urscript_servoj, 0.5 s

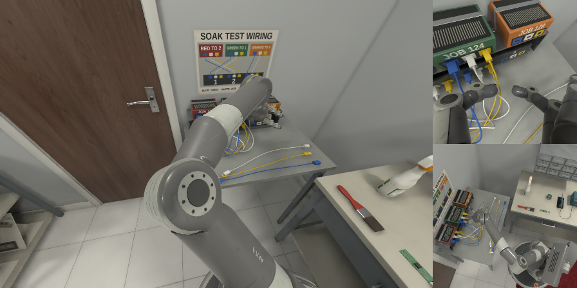R joints -85 46 -98 96 39 61 55, 701 199 159, 64 -5 -77, -1 -100 6, 26, tips 0 -26 158, 30 125 157, 0 23 160, -30 125 157. Torso joints 500. Base. Head 17 41. Camera 37 207 558, 71 20 -67, 28 -96 1
servoj([-1.4790, 0.7961, -1.7084, 1.6809, 0.6721, 1.0560, 0.9634])
rq_move(212)
set_thumb([0.000, -0.026, 0.158])
set_index([0.030, 0.125, 0.157])
set_middle([0.000, 0.023, 0.160])
set_ring([-0.030, 0.125, 0.157])
set_torso([0.500])
set_base([0.000, 0.000, 0.0000])
set_head([0.2887, 0.7210])

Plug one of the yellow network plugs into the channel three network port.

servoj([-1.4051, 0.9460, -1.7917, 1.7361, 0.6087, 1.1201, 1.1884])
set_thumb([0.000, -0.026, 0.157])
set_index([0.030, 0.125, 0.156])
set_ring([-0.030, 0.124, 0.157])
set_base([0.000, 0.000, 0.0001])
